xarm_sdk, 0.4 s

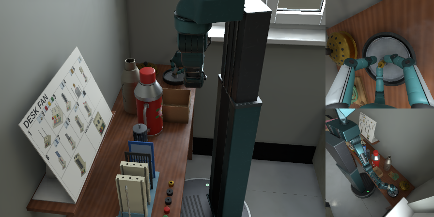R 38 -576 48, 24 -39 -89, -45 77 -46, 22, tips 0 -16 150, 18 10 152, -18 10 152. Base. Camera 353 1135 1094, -11 -79 -60, -99 16 -3
arm.set_servo_cartesian([38.2, -575.7, 48.1, -152.9, 0.6, -149.0])
arm.set_gripper_position(124)
arm.move_thumb(0.0, -16.4, 150.1)
arm.move_index(17.6, 10.1, 151.7)
arm.move_middle(-17.7, 10.2, 151.9)
base.move(0.0, 0.0, 0.0)

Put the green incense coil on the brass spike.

arm.set_servo_cartesian([37.5, -574.9, 52.2, -152.9, 0.6, -149.0])
arm.set_gripper_position(182)
arm.move_thumb(0.0, -23.3, 152.0)
arm.move_index(20.6, 11.8, 152.7)
arm.move_middle(-21.4, 11.8, 152.8)
base.move(-0.1, 0.0, 0.0)
